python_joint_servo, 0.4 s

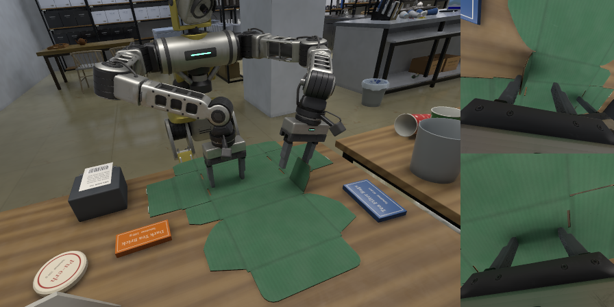R joints 91 17 -107 81 -87 73 -117, 483 -57 15, 0 0 -100, 0 -100 0, 81. L joints 88 23 -94 60 -77 76 -145, 571 109 72, 0 -26 -97, 0 -97 26, 60. Torso joints 333. Base. Camera 1047 -220 448, -82 26 -51, 34 94 -8
right.servo_j([1.585, 0.305, -1.876, 1.411, -1.510, 1.275, -2.045])
right.gripper.move(0.081)
left.servo_j([1.536, 0.400, -1.635, 1.047, -1.344, 1.333, -2.525])
left.gripper.move(0.060)
torso.move(0.333)
base.move(0.000, 0.000, 0.000)

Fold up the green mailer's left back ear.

right.servo_j([1.568, 0.301, -1.884, 1.400, -1.518, 1.260, -2.051])
left.servo_j([1.522, 0.251, -1.641, 0.953, -1.363, 1.318, -2.469])
